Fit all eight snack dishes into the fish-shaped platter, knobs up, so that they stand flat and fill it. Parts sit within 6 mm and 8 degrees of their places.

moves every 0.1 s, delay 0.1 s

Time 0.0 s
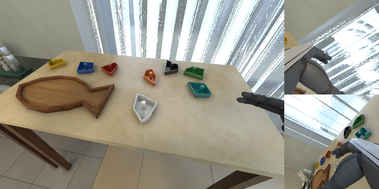C544 R566552291402486514509529595096t515488623i521606624m504606625e590611221 L417521311592483536535491407096t515512623i521394624m504394625e386592237

hold
R500498500e503497497 L500498500
R500493499e509490490 L500493499e500494500
R500487499e513482486 L500487498e500488500
R500482499e512476485 L500481498e499482499
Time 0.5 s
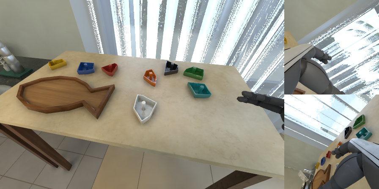C544 R566552292402486514509529595096t515488623i521606624m504606625e592611220 L417520311592483536535491407096t515512623i521394624m504394625e386593238

R500477499501500500500e512472487 L499477499501500500500e498478498
R500472499e514469490 L499473499e495474500
R500473500e513470492 L500474500e495474500
R500477500e508473493 L501477500e497476500
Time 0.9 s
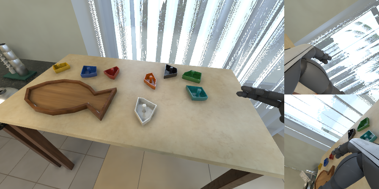C544 R567550296402486514509528595096t515488623i521606624m504606625e599608219 L417519315592482536535492407096t515512623i521394624m504394625e386593241

R500481500e504476492 L500481500e499479498
R500481500e504476493 L500480500e499479498
R500479500e505475494 L500479500e499478499
R500480500e504475494 L500480500e499479499
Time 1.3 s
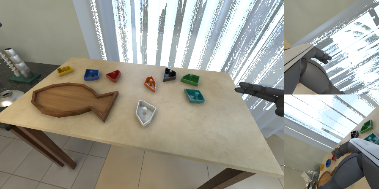C544 R567550299402486514509528595096t515488623i521606624m504606625e602605220 L418519318592482536535492407096t515512623i521394624m504394625e385591244

R500480500e503476495 L500480501e499479499
R500480500e504475495 L500479501e499478499
R500479500e504475495 L500479500e499478499
R500480500e504475495 L500480500e500479498
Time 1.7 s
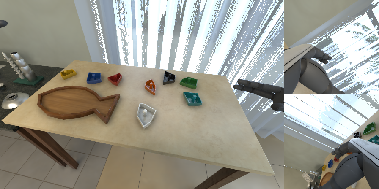C544 R568550302402486514509528595096t515488623i521606624m504606625e605604221 L419519322592482536535491407096t515512623i521394624m504394625e386592247

R500480501e504475495 L500480501e500479499
R500480501e504475495 L500481501e500479499
R500481501e504475495 L500481500499500500500e500479499
R500482500499500500500e504475494 L500481501e500479499
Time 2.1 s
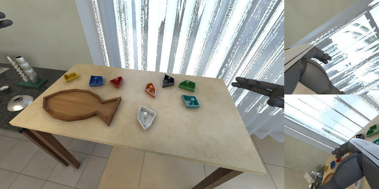C544 R569551306402486514509528595096t515488623i521606624m504606625e607603222 L419519325592482536535491407096t515512623i521394624m504394625e386592250

R500483500e503475493 L500483501e502481498
R500488501e502479493 L500488501e504486498
Re503487494
L500499501
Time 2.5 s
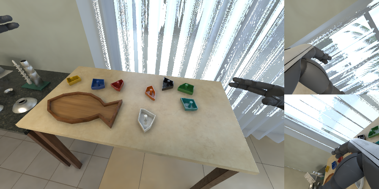C543 R569553308402486514509529595096t515488623i521606624m504606625e609601222 L420522327592483536535491407096t515512623i521394624m504394625e387593252

hold
hold
hold
hold
Rm500497500
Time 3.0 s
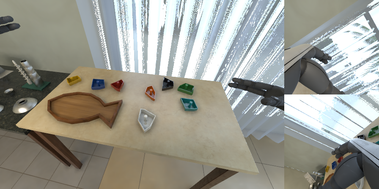C544 R569553308402486514509529595096t515488623i521606624m504606625e609600221 L420522328592483536535491407096t515512623i521394624m504394625e388592251

Ri498500500m500480497
Ri496500500m500453483
Ri495500500m502444459
Rm502460454
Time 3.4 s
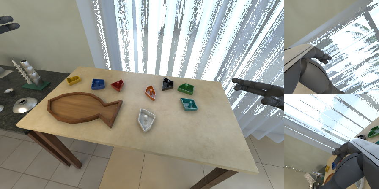C544 R569553308402486514509529595085t515488623i518605624m504572617e609600221 L420522328592483536535491407096t515512623i521394624m504394625e388592251

Ri498500500m502483466
hold
hold
hold
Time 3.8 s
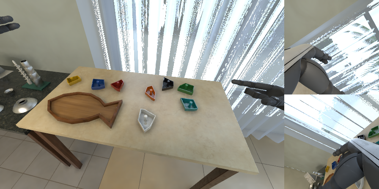C544 R569553308402486514509529595071t515488623i516605624m506544576e609600221 L420522328592483536535491407096t515512623i521394624m504394625e388592251

B502501504
B506503513
R500500501 B511507525
B516510537
B520513548
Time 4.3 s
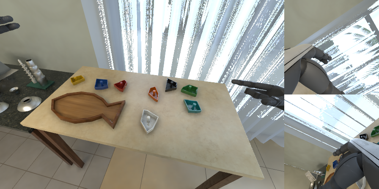C543 R569553308402486514509529595071t515488623i516605624m506543575e609600224 L420522328592483536535491407096t515512623i521394624m504394625e387592251

B524515558
B527518565
B529520570
B530521574
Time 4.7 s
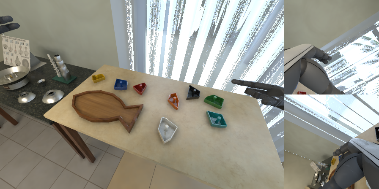C543 R569553308402486514509529595071t515488623i516605624m506543575e608600226 L420522328592483536535491407096t515512623i521394624m504394625e386592250

B531521577
B531521577
B531520574
B529519570
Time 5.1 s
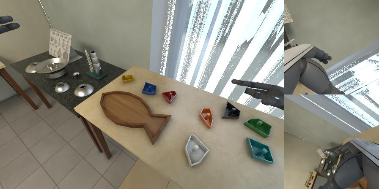C544 R569553308402486514509529595071t515488623i516605624m506543575e608600226 L420522328592483536535491407096t515512623i521394624m504394625e386592250

B526518564
B523516556
B520513547
B516509537
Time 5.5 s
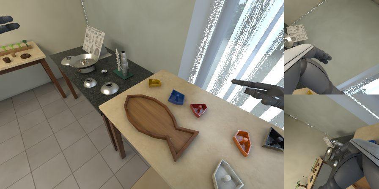C544 R569553308402486514509529595071t515488623i516605624m506543575e609600221 L420522328592483536535491407096t515512623i521394624m504394625e388592251

B511506526
B505503514
hold
hold
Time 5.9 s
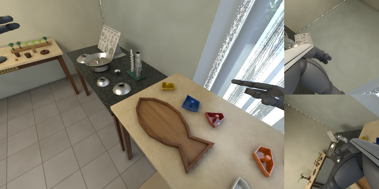C544 R569553308402486514509529595071t515488623i516605624m506543575e609600221 L420522328592483536535491407096t515512623i521394624m504394625e388592251

hold
hold
hold
hold
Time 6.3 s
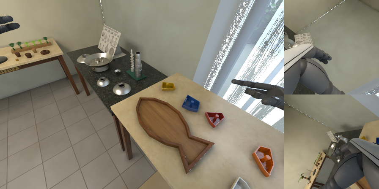C544 R569553308402486514509529595071t515488623i516605624m506543575e609600221 L420522328592483536535491407096t515512623i521394624m504394625e388592251

hold
hold
R502502501499502500500t500502501i499498501
R504504502497504499500t500508501i499492501
R507508504495508499500t500512501i500488501
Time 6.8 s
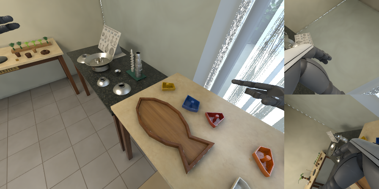C544 R569554308402486515510530595071t515488623i516605624m506543575e609600221 L420522328592483536535491407096t515512623i521394624m504394625e388592251

R510511507493512498500t500513501i500489500
R512514508492515498500t500510501i500493499
R513515509491516497500t500505499i500492499
R514516509490516497500t500503498i500488500
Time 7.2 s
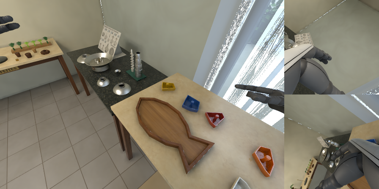C544 R573558312405491531526538589049t515503626i515591625m506543575e611598216 L420522328592483536535491407096t515512623i521394624m504394625e388592251

R514516509490517498500t500507499i500488500
R514516508491517497500t500510500i500488500
R513517507490516497500t500511500i500495500
R513517507490516497500t500511500i500495500
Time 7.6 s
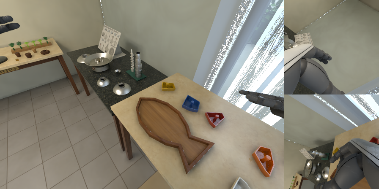C544 R579564316414499551545547576038t515508624i515579625m506543575e612597213 L420522328592483536535491407096t515512623i521394624m504394625e388592251

R513516508490517498500t500505500i500499500
R514517507490517498500t500505499i501489498m500500499
R514517506490517497500t500500499i500498500m500501500
R513517505490517497500t500501500i500499500
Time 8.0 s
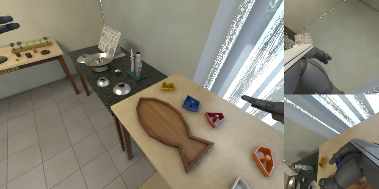C544 R586573320431512571564555553024t515519624i515572625m506543574e611598215 L420522328592483536535491407096t515512623i521394624m504394625e388592251

R513517505490516497500t501512498i501491498m500500498
R513517505490516497500t500501500i500502500m500499500
R514518504490517497500t500503500i500498500
R514518502490517497500t499496501i499507501m500500501
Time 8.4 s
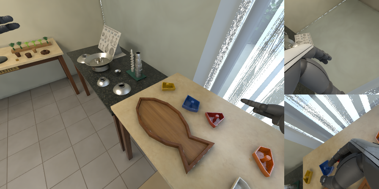C544 R593581322450526583576558528014t516525623i516565624m506543573e610599220 L420522328592483536535491407096t515512623i521394624m504394625e388592251

R513518501490516497500
R513518500490516497500
R513518499490517497500
R513518497490517498500
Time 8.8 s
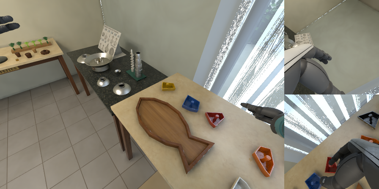C544 R599589323472540588582557500020t515522624i515572625m506543574e608600226 L420522328592483536535491407096t515512623i521394624m504394625e388592251

R512518495491516498500
R512518493491516497500
R511517491490516497500
R510515491490516498500
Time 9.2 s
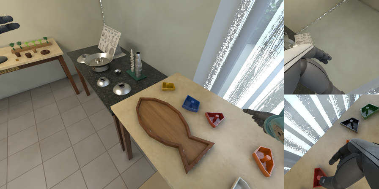C544 R605597321495552585581552473021t515522624i515572625m506543574e605602232 L420522328592483536535491407096t515512623i521394624m504394625e388592251

R509513491492514498500e479510512
R508511492493513497500e443527514
R507512490492512498500e431528515
R506513488492512498500e445517513
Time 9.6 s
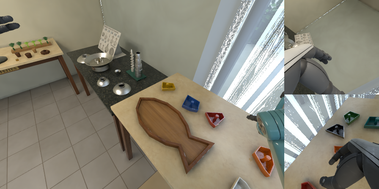C544 R610603317514561578575545451021t515522624i515572625m506543574e593607237 L420522328592483536535491407096t515512623i521394624m504394625e387592251

R508513487492514497500e460509510
R509515487491516497500e466504511
R509516487490516497500e472501511
R509516488490516497500e477499511
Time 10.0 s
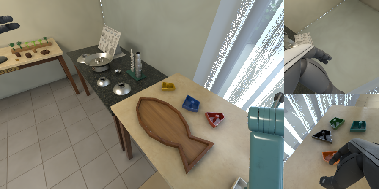C544 R614609311530570565564536432021t515522624i515572625m506543574e574612242 L420522328592483536535491407096t515512623i521394624m504394625e387592251

R510517489490517497500e482498511
R510518490491517497500e486496512
R510518490491517497500e489495512
R511519491490517497500e492494514
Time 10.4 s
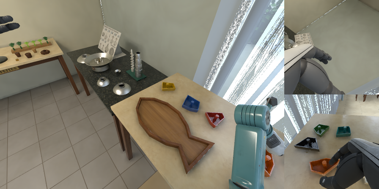C544 R618615306545576547549524416021t515522624i515572625m506543574e566611247 L420522328592483536535491407096t515512623i521394624m504394625e388592251

R510519492490516497500e495493516
R510520494490516497500e497492517
R510521495491515498500e501491516
R511521496493513498500
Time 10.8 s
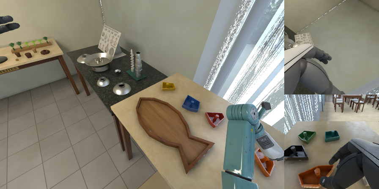C544 R624625301558579521525507403021t515522624i515572625m506543574e563608253 L420522328592483536535491407096t515512623i521394624m504394625e388592251

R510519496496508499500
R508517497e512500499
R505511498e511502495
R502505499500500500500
